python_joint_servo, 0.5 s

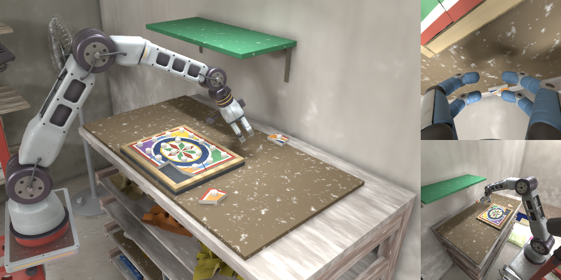R joints 1 28 88 -10 36 -73, 1029 -32 73, 48 -10 -87, 19 98 -1, 34, tips 18 -25 131, 18 25 131, -18 25 131, -18 -25 131. Torso joints 255. Base. Camera 404 -1126 712, 36 81 -47, 91 -41 0
arm.servo_j([0.010, 0.491, 1.533, -0.172, 0.623, -1.274])
arm.gripper.move(0.034)
arm.move_thumb(0.018, -0.025, 0.131)
arm.move_index(0.018, 0.025, 0.131)
arm.move_middle(-0.018, 0.025, 0.131)
arm.move_ring(-0.018, -0.025, 0.131)
torso.move(0.255)
base.move(0.000, 0.000, 0.000)

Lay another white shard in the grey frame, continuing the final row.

arm.servo_j([0.031, 0.809, 1.000, -0.038, 0.783, -1.513])
arm.move_thumb(0.018, -0.026, 0.131)
arm.move_ring(-0.018, -0.024, 0.131)
